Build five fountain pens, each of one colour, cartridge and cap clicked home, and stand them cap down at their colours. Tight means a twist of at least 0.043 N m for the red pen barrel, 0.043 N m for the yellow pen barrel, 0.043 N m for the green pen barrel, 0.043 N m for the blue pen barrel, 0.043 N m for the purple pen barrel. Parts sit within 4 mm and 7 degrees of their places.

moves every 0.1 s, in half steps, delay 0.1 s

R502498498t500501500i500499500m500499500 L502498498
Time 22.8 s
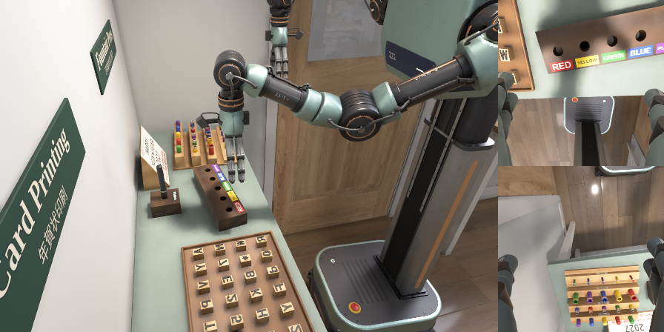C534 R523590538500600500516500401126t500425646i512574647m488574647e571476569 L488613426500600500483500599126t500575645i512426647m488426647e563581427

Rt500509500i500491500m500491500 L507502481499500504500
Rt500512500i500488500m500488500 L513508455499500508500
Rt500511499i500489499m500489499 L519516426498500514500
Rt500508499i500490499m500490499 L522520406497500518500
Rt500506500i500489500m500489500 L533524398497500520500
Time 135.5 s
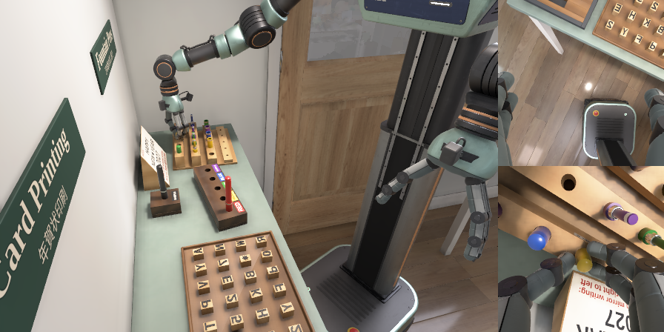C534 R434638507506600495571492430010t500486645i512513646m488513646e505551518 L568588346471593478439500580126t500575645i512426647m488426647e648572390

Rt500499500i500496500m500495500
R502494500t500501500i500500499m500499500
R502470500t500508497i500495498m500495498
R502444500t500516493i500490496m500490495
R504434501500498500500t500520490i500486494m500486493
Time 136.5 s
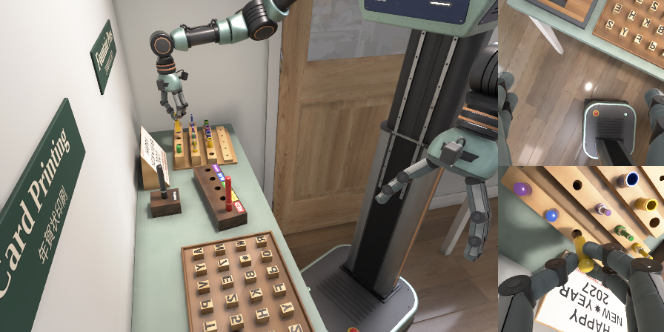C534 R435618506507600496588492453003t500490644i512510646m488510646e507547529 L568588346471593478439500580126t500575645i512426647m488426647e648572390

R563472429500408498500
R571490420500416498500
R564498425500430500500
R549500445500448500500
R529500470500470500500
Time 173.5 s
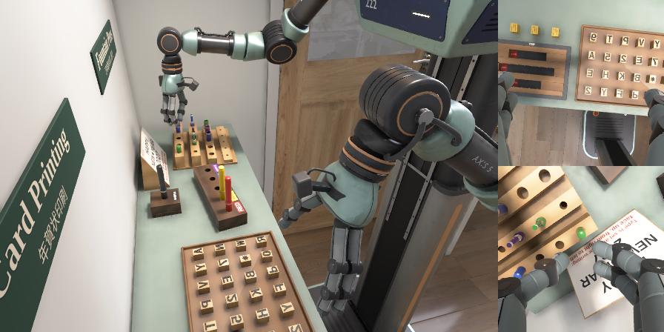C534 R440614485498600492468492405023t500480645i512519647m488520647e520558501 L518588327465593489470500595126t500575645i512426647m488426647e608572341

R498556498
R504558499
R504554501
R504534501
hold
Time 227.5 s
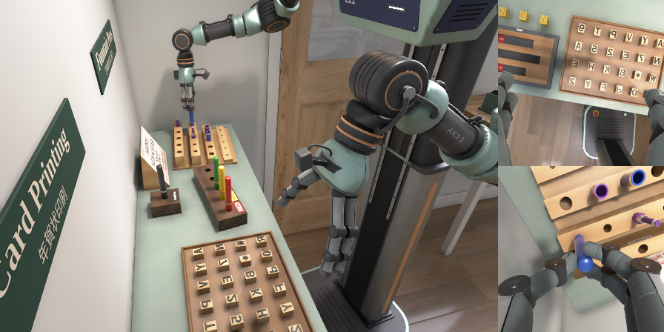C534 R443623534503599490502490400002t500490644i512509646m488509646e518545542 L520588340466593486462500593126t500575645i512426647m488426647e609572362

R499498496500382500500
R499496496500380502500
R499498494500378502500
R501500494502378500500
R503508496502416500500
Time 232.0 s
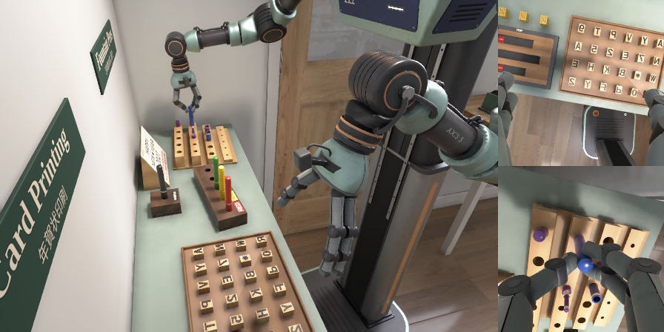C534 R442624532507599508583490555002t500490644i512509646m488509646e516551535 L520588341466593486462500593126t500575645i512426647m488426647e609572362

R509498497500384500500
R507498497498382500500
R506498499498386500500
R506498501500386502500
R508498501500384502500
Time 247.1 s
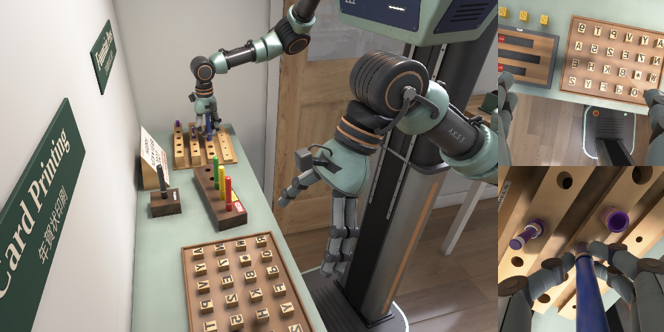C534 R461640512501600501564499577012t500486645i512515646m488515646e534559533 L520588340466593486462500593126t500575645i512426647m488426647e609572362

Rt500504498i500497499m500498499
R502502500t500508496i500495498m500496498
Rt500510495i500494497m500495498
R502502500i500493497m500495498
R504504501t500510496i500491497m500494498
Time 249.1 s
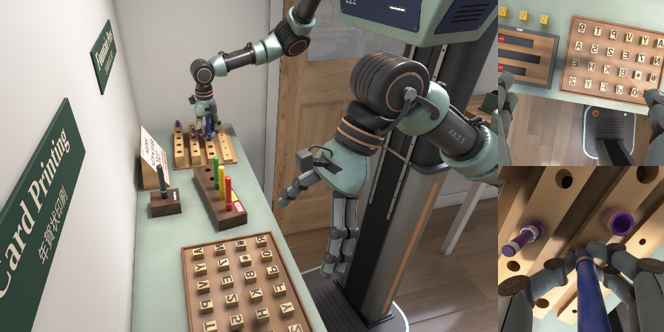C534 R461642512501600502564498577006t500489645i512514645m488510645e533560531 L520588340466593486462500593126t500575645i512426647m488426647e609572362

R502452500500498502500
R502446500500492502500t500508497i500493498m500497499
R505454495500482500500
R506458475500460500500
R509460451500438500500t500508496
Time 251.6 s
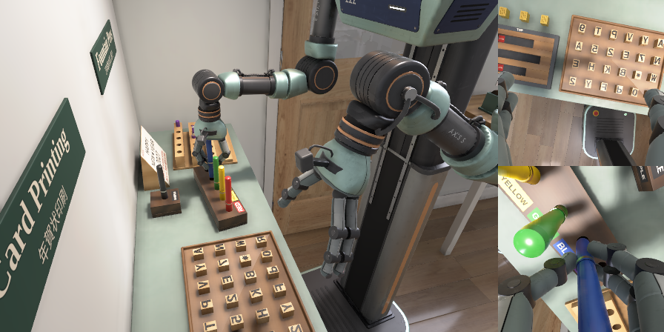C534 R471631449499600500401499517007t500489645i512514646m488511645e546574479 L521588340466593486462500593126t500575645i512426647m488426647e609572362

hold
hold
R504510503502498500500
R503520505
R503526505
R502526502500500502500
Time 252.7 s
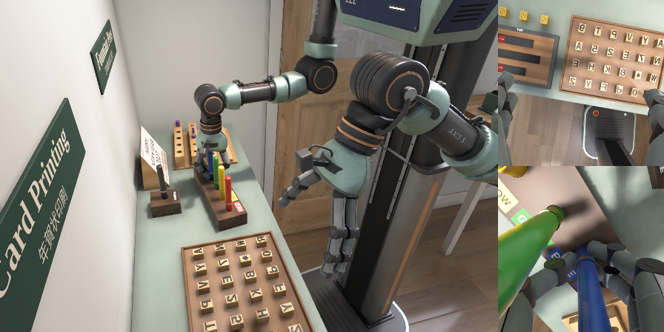C534 R471641450498600501401498516007t500489645i512514646m488511645e545574480 L521588340466593486462500593126t500575645i512426647m488426647e609572362

hold
Rt500504498i500496498m500498499
Rt500501500i500499500m500499500
Rt500499500i500501500m500501500
R502494500t500497500i500503500m500503500
R502468500t500496500i500504500m500504500
R500436500t500494500i500505500m500506500
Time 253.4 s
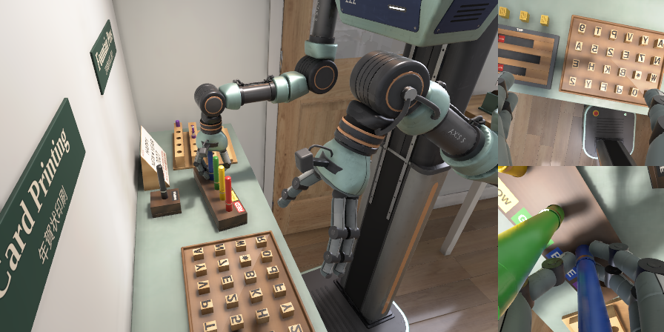C534 R471640450498600501401498516012t500486645i512517646m488513645e546574480 L521588340466593486462500593126t500575645i512426647m488426647e609572362

R500406500t500495500i500503500m500505501
R502392502t500496500i500501500
R501392504m500502501
R497412508500496498500
R484446528500482500500
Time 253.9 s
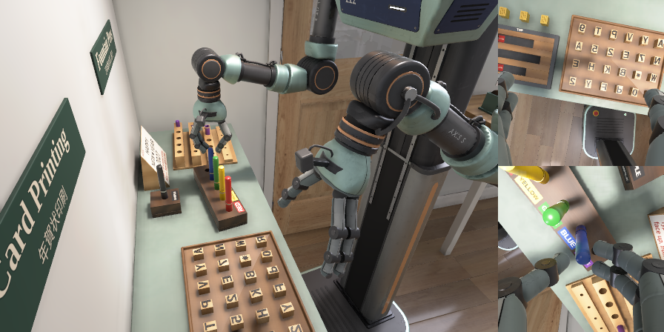C534 R471615450498600500401498516022t500480645i512520646m488519646e545574478 L521588340466593486462500593126t500575645i512426647m488426647e609572362

R470474552500464500500m500501500
R454494580502446502500
R443500599500434502500
R438502606500430502500
R438502606498428502500
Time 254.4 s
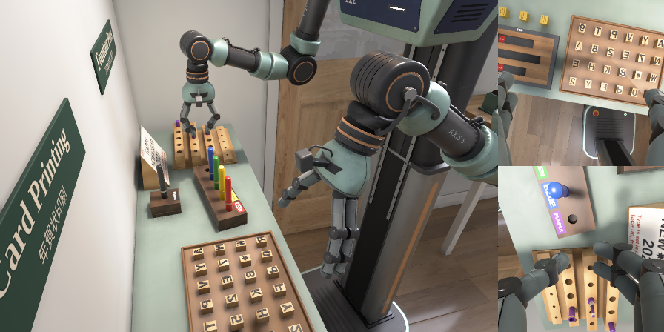C534 R460611467497600500403497474023t500479645i512520646m488520646e534573496 L520588340466593486462500593126t500575645i512426647m488426647e609572362

R438502604497428504500
R438502604497428504500
R439502600497428504500
R436502602498426502500
R436502602498428502500
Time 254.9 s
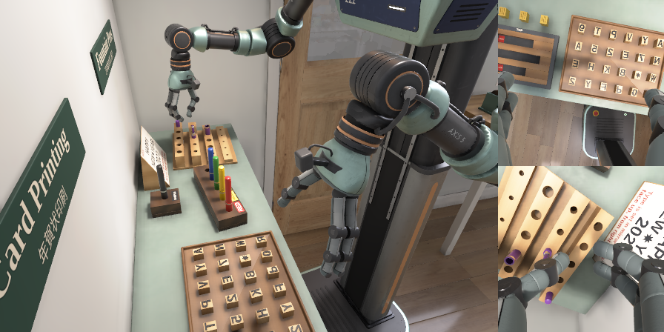C534 R444612494496600495439494421023t500479645i512520646m488520646e521560524 L521588340466593486462500593126t500575645i512426647m488426647e609572362

R439502598498430502500
R449500585497440504500
R462498563500452502500
R481498534500472502500
hold
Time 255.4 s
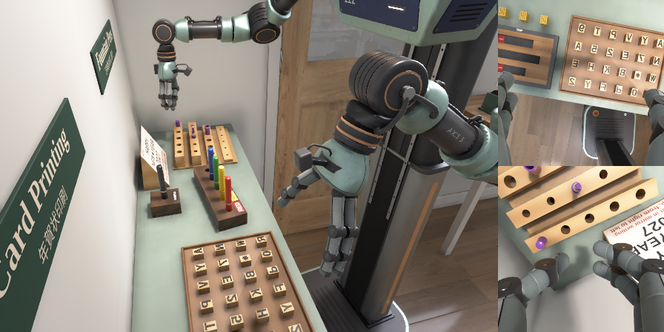C534 R430613515499600491486491401023t500479645i512520646m488520646e510550531 L520588341466593486462500593126t500575645i512426647m488426647e609572362

hold
hold
hold
R502498500
B502498495
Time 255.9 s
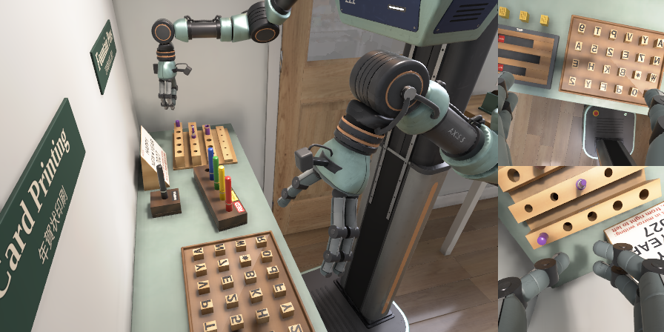C534 R430613516499600491487491401023t500479645i512520646m488520646e510550530 L521588340466593486462500593126t500575645i512426647m488426647e609572362

B508493483
B513488470
B515487467
B510491477
hold
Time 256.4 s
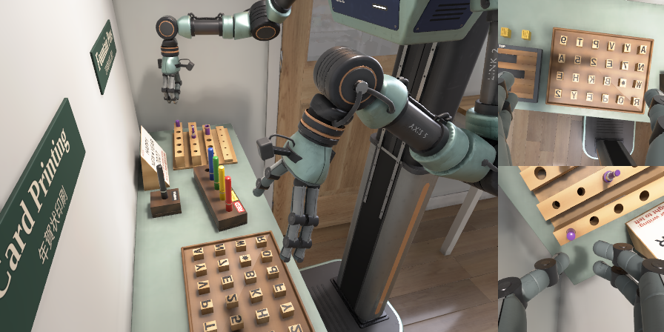C534 R430613530498600491480491402023t500479645i512520646m488520646e510550537 L506588348465593489470500595126t500575645i512426647m488426647e598572363

hold
hold
hold
hold
hold
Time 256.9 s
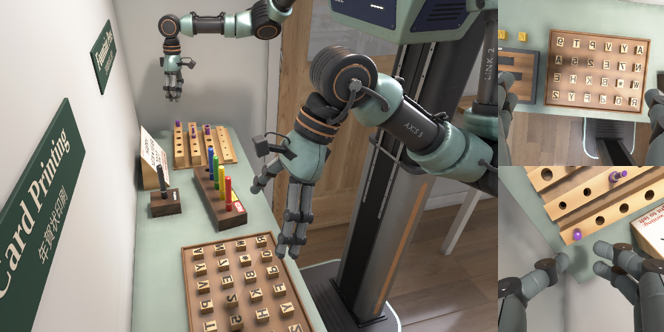C534 R431612531498600492479491403023t500479645i512520646m488520646e511550540 L507588348464593489470500595126t500575645i512426647m488426647e596572363

hold
hold
hold
hold
R505516497
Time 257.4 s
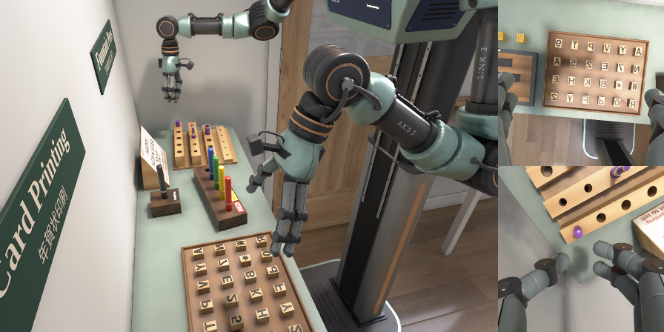C534 R430613531498600491479491403023t500479645i512520646m488520646e511550539 L506588349465593489470500595126t500575645i512426647m488426647e596572363

R503540496502500500500
R501554496
R502558498
R502558500
R504552499
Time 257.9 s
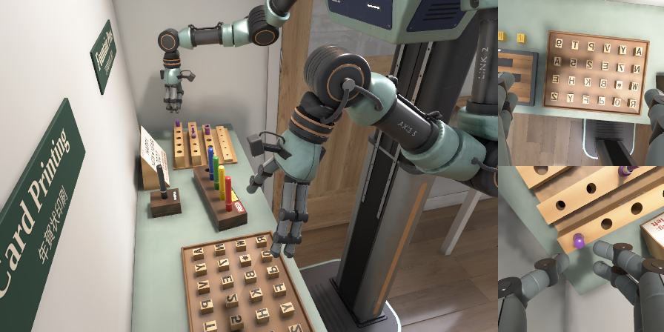C534 R430625531498600492479492403023t500479645i512520646m488520646e510553535 L506588349465593489470500595126t500575645i512426647m488426647e596572363

R504530499
hold
R502498500
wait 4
R503496496
hold
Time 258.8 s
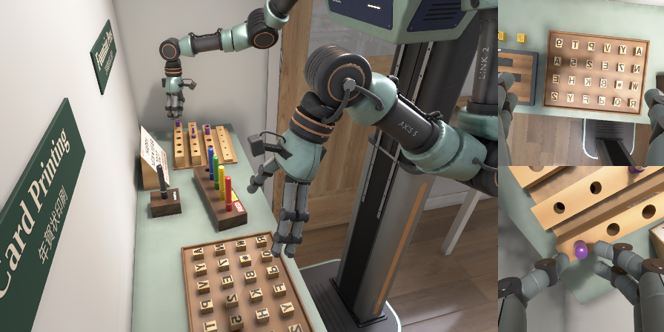C534 R430630531498600492479492403023t500479645i512520646m488520646e509554531 L506588349465593489470500595126t500575645i512426647m488426647e596572363

hold
hold
R500516502
R497534504500502498500
R500538502
R500528502
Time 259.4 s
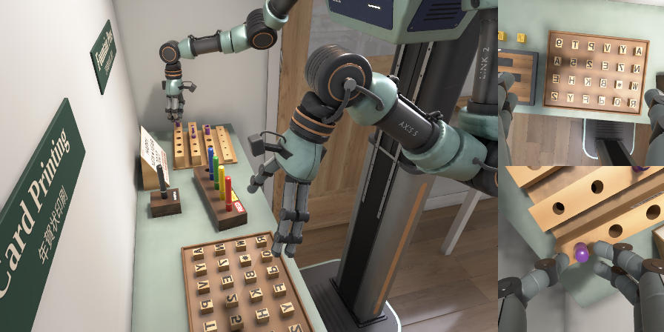C534 R430634531499600492479492403023t500479645i512520646m488520646e508555529 L506588349465593489470500595126t500575645i512426647m488426647e596572363

R502514500
hold
hold
hold
R502500500500498502500t500503500i500496500m500496500
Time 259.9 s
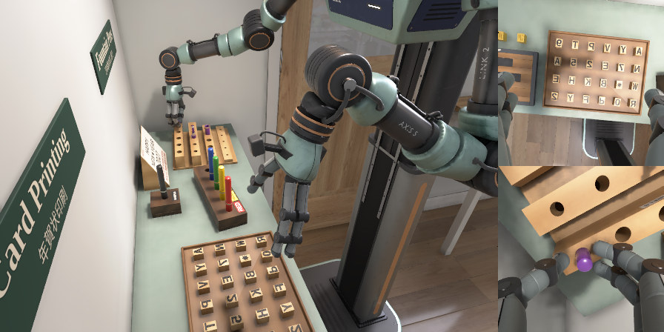C534 R430638531499600492478492403023t500480645i512520646m488520646e506555527 L506588349465593489470500595126t500575645i512426647m488426647e596572363

Rt500504500m500495500
Ri500496500
Rt500504500i500495500m500495500
Rt500504500m500495500
Rt500504500i500495500m500495500
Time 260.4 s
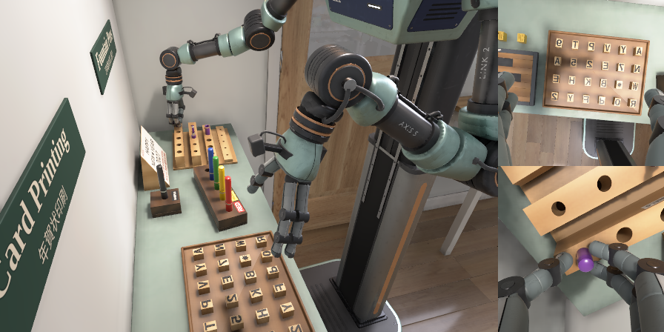C534 R430638531498600493479492402014t500484645i512515646m488515646e506555527 L506588349465593489470500595126t500575645i512426647m488426647e596572363

Rt500504500i500495500m500495500
R502494498t500504500i500495500m500499500
R502468498t500506498i500496498m500495498
R502442500t500513493i500491495m500490495
R502432500500498500500t500519490i500486493m500485493
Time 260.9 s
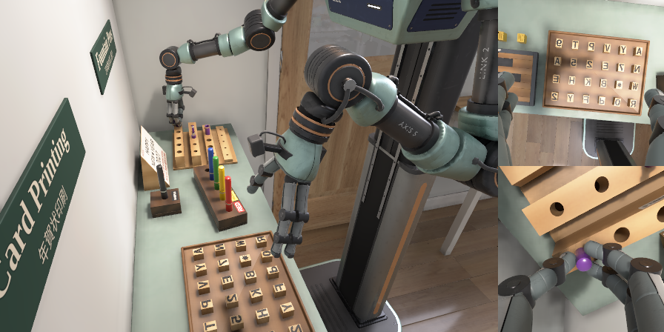C534 R430636531498600492479492402007t500487646i512511647m488511647e507555528 L506588349465593489470500595126t500575645i512426647m488426647e596572363

R504438501500488500500t500517491
R505434497500462500500i500486494m500485494
R505428493500432500500
R513438478500408500500
R525458465498396500500
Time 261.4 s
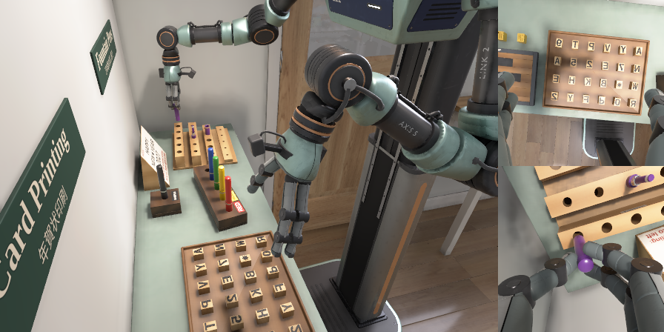C534 R430619531500600492505492400003t500490644i512510646m488509646e510552535 L506588349465593489470500595126t500575645i512426647m488426647e596572363

R540478451498388500500
R549492443500384500500
R552498435500382500500
R552500435500382500500
R542500446500402500500
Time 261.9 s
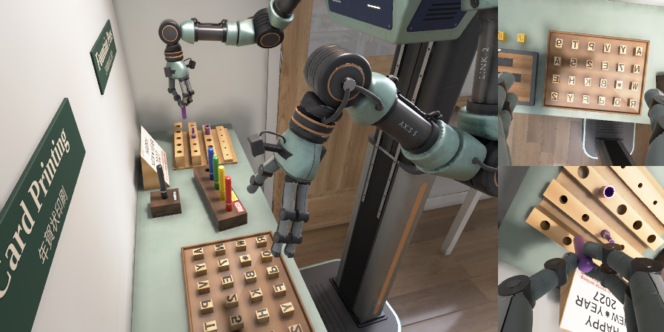C534 R440613518506600496587492450003t500489644i512510646m488509646e515556534 L506588349465593489470500595126t500575645i512426647m488426647e596572363

R534500459500424500500
R519498479500458500500
R509500493
R502500500500498498500
hold
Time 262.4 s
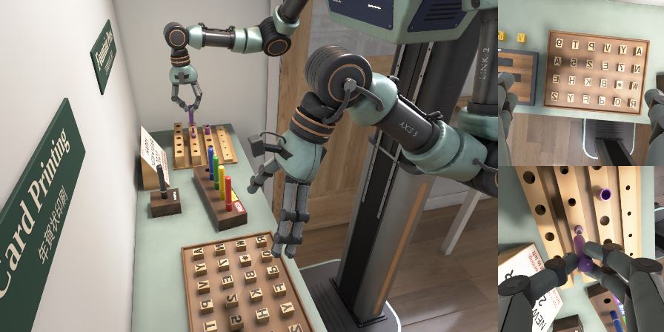C534 R447614509507600500600493504003t500489644i512510646m488509646e519560530 L506588349465593489470500595126t500575645i512426647m488426647e596572363

hold
R502510500498502498500
R504524501496504497500
R504540501
R502548500
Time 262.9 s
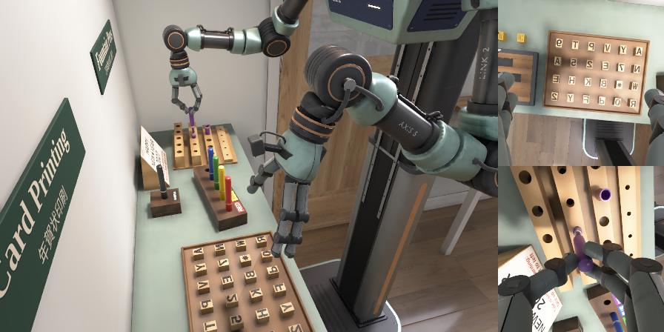C534 R447616510510600499599490503003t500489644i512510646m488509646e518561529 L506588349465593489470500595126t500575645i512426647m488426647e596572363

R502540500
R502526500500508500500
R504510503500548500500
R505504505500592500500
R505504507500614498500
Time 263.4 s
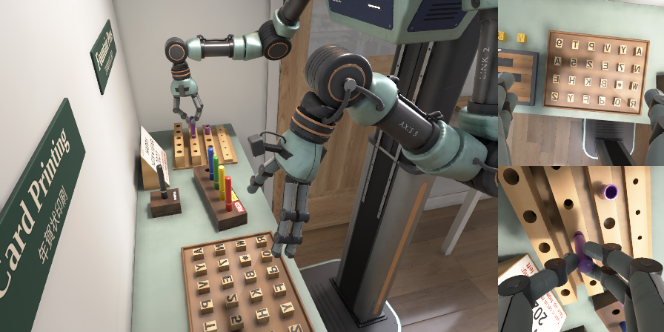C534 R447624510510599497599490491002t500490644i512510646m488509646e519562527 L506588349465593489470500595126t500575645i512426647m488426647e596572363

R505506507500618498500 L500498502
R507504505500616498500
R510504503500616500500
R510504503502618500500
R510506501500616498500
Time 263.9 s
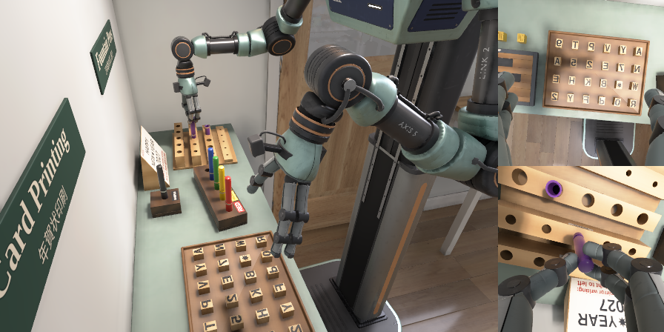C534 R447625511503599490544490411002t500490644i512510646m488509646e523560533 L506588349465593489470500595126t500575645i512426647m488426647e596572363

R508506501500618498500
R508504501500616500500
R508506499502614500500
R508506499500616498500
R509504497500616498500
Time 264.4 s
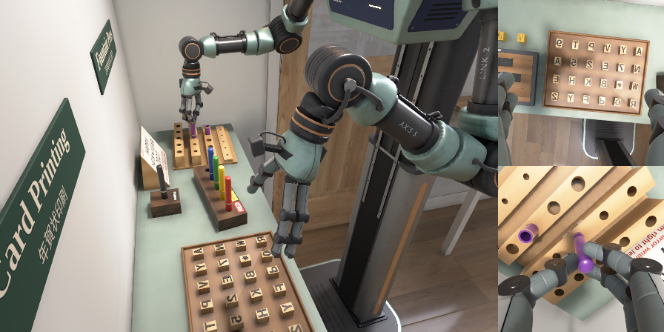C534 R448625511493600493447490416002t500490644i512510646m488509646e528560536 L506588349465593489470500595126t500575645i512426647m488426647e595572363

R507506497500618500500t500515493m500485493
R505506497502614500500
R505506497500618498500
R503506496500620498500
R503506496500624500500
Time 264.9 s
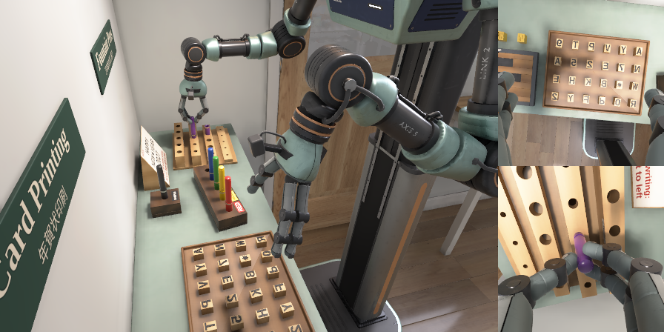C534 R449625510490600502400490501002t500490644i512510646m488509646e530563532 L506588349465593489470500595126t500575645i512426647m488426647e595572363

R501506496502624500500
R500506498502628498500
R498506498500628498500
R498506500500628500500
R498506500500628500500
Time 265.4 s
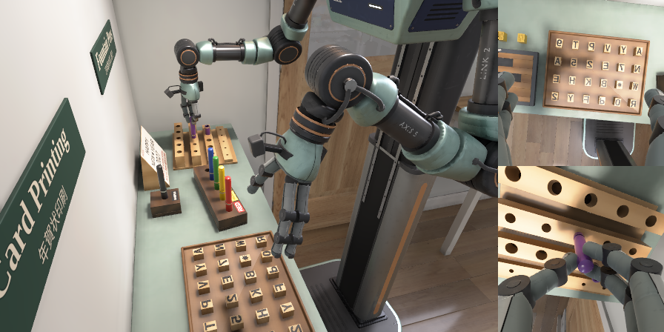C534 R448625509498600510456490589002t500490644i512510646m488509646e526565525 L506588349465593489470500595126t500575645i512426647m488426647e595572363

R500506502500626500500
R499506504500626500500
R499506506500626500500
R499506506500626498500
R501500504500598498500
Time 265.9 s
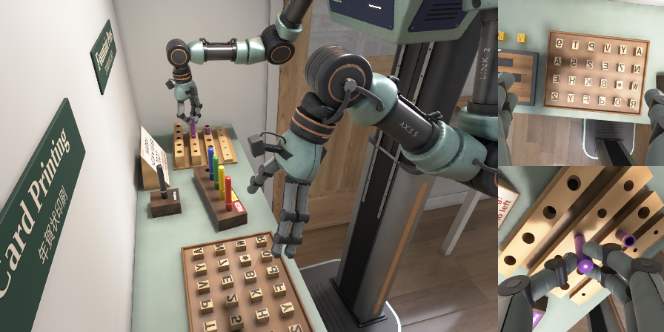C534 R447625509507600507561490578002t500490644i512510646m488509646e520564523 L506588349465593489470500595126t500575645i512426647m488426647e595572363

R502490502500550500500
R502486498500484500500
R505488497500426500500
R507494495500392500500
R509498497500378502500
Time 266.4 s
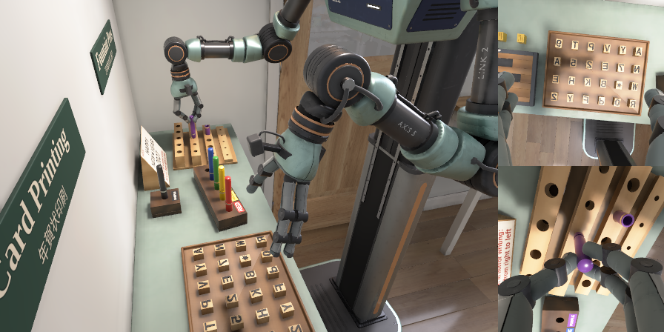C534 R447623509509599505575490565003t500489644i512510646m488509646e519564523 L506588349465593489470500595126t500575645i512426647m488426647e596572363

R507498497500376500500
R506498499500376500500
R506498501500376500500
R508500503500372500500
R508498503500374500500
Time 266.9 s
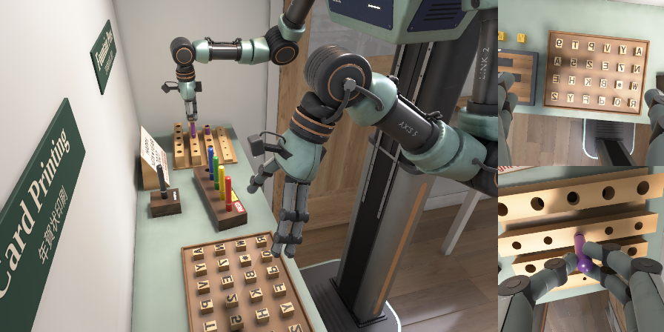C534 R448623509499599510477490597003t500489644i512510646m488509646e525565524 L506588349465593489470500595126t500575645i512426647m488426647e596572363

R508498503500374500500
R505498505500378500500
R503498505500376500500
R501498504500378500500
R503498505500382500500
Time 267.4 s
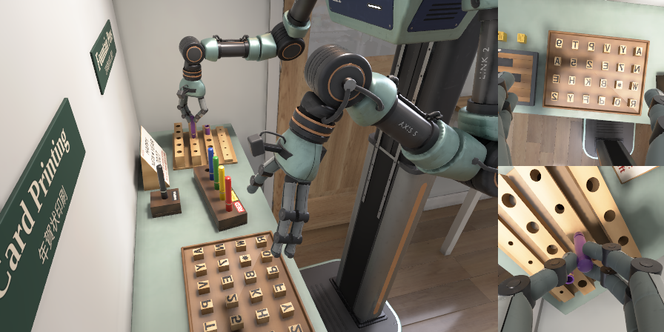C534 R449623509491599504403490521003t500489644i512510646m488509646e530563531 L506588349465593489470500595126t500575645i512426647m488426647e596572363

R501498506500380500500
R499498504500384500500
R499498504500386500500
R497498504500386500500
R497498504500386500500
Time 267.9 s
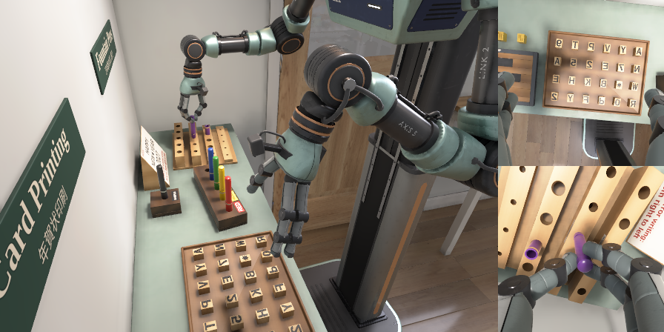C534 R448623510492599494433490427003t500489644i512510646m488509646e529560537 L506588349465593489470500595126t500575645i512426647m488426647e596572363

R498498500500384500500
R498498500500386500500
R496498499500384500500
R498498498500386500500
R499496496500386500500
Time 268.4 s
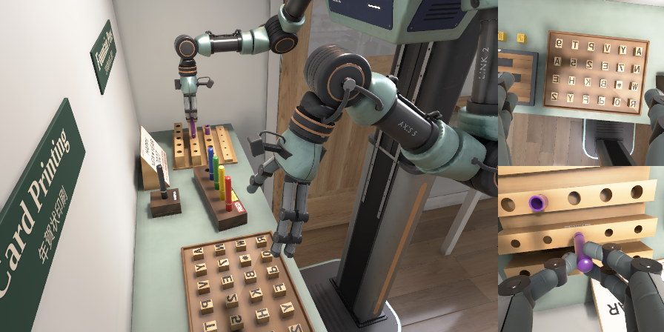C534 R447624511501599490527490404003t500489644i512510646m488509646e524559535 L506588349465593489470500595126t500575645i512426647m488426647e596572363

R499496496500384500500
R499498496500386500500
R501500496502382502500
R501504496502396502500
R502510498500438500500
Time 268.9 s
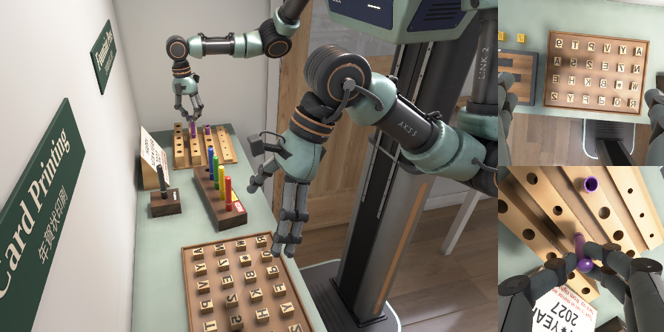C534 R447624510509599496596490473003t500489644i512510646m488509646e519561528 L506588349465593489470500595126t500575645i512426647m488426647e596572363

R504512501
R502506500
R504506501500500500500
hold
hold
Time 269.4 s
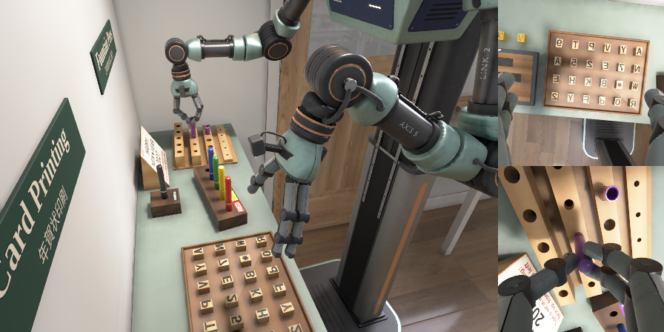C534 R447625510510599498599490501003t500489644i512510646m488509646e519562526 L506588349465593489470500595126t500575645i512426647m488426647e596572363

R503506505500548500500
R503506507500596500500
R505506507500620500500
R507506505500620500500
R507506505500618498500
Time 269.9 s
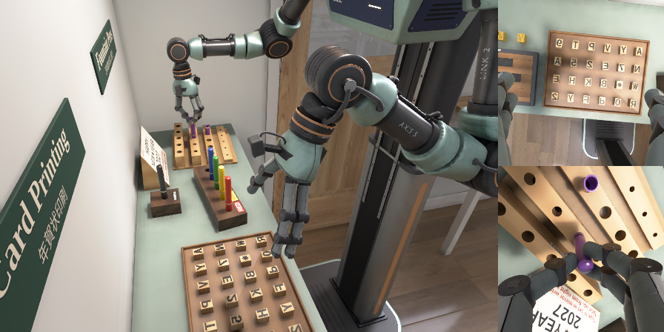C534 R447625510508600494587490452002t500489644i512510646m488509646e520561529 L506588349465593489470500595126t500575645i512426647m488426647e596572363

R507506505500618498500
R508506503500618500500
R510506501500616500500
R510506501500618500500
R510506501500620500500
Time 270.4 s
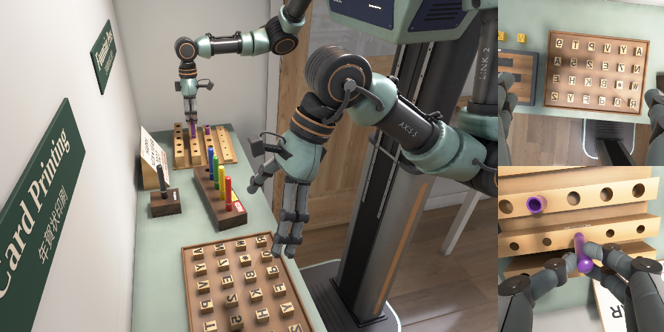C534 R448625511499600490505490401002t500489644i512510646m488509646e525560535 L506588349465593489470500595126t500575645i512426647m488426647e595572363

R508506499500618500500
R508506499500618500500
R507506497500616500500
R507506497500620500500
R505506497500616500500
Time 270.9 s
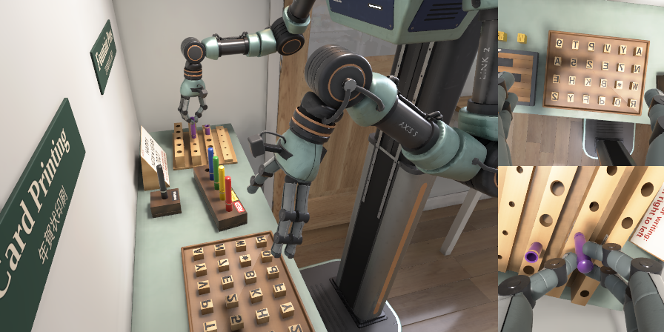C534 R449625510491600496417490445002t500489644i512510646m488509646e530561535 L506588349465593489470500595126t500575645i512426647m488426647e595572363

R505506497500618500500
R503506496500622500500
R501506496500626500500
R501506496500626500500
R500506498500630500500
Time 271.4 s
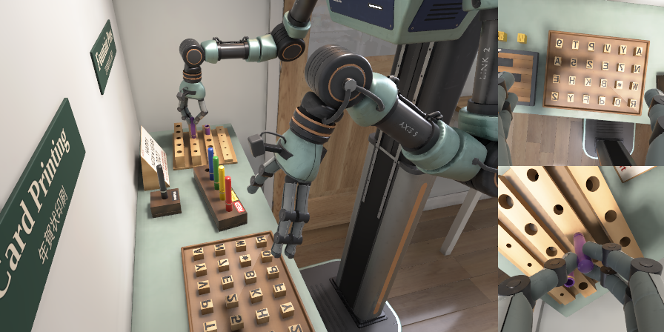C534 R449625509492599506410490543002t500489644i512510646m488509646e529564529 L506588349465593489470500595126t500575645i512426647m488426647e595572363

R498506498500628500500
R498506500500630500500
R498506500500628500500
R498506502500630500500
R497506504500628500500
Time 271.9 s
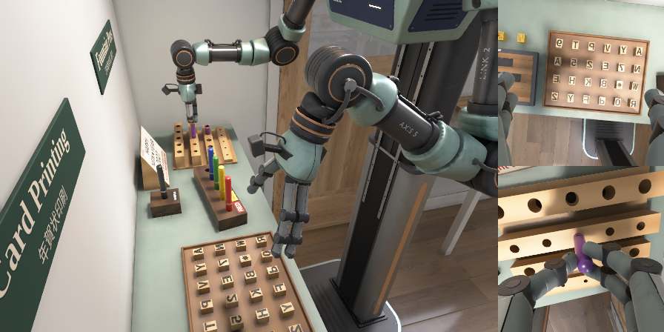C534 R448625509502599510501490599002t500489644i512510646m488509646e523566523 L506588349465593489470500595126t500575645i512426647m488426647e595572363

R499506506500630500500
R499506506500630500500
R501500504500596500500
R502492502500548500500
R502488498500484500500
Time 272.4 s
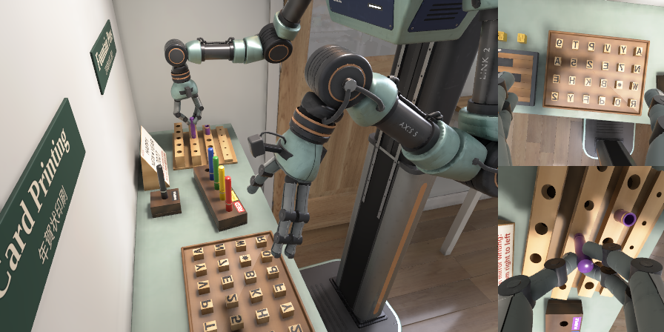C534 R447625509510599504587490549003t500489644i512510646m488509646e519564523 L506588349465593489470500595126t500575645i512426647m488426647e596572363

R505490497500428500500
R507494495500392500500
R507496497500378500500
R507498497500374500500
R508500499500374500500
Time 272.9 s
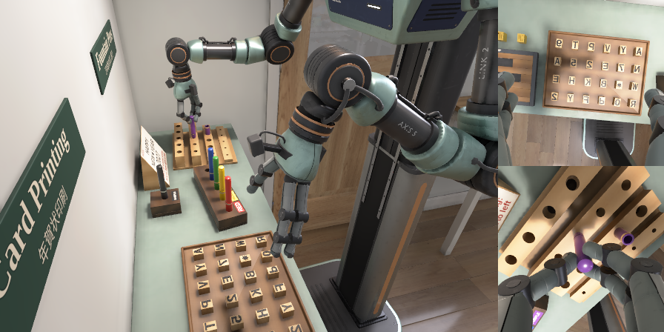C534 R447624509506599508543490590003t500489644i512510646m488509646e521565523 L506588349465593489470500595126t500575645i512426647m488426647e596572363

R508498501500374500500
R508498503500374500500
R506498503500374500500
R506498503498376500500
R506498503498374500500
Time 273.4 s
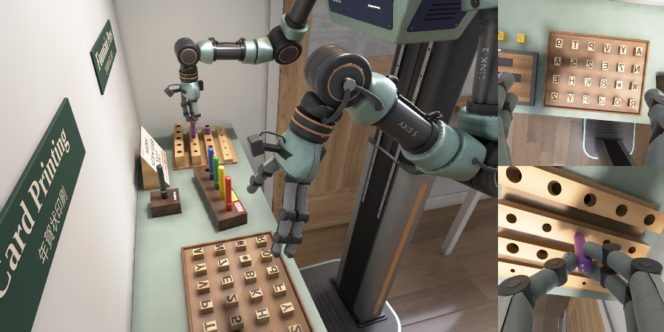C534 R448624509495599509439490578003t500489644i512510646m488509646e528565526 L506588349465593489470500595126t500575645i512426647m488426647e596572363

R503498505500380500500
R503498507500380500500
R503498505500382500500
R501498504500382500500
R499498504500382500500
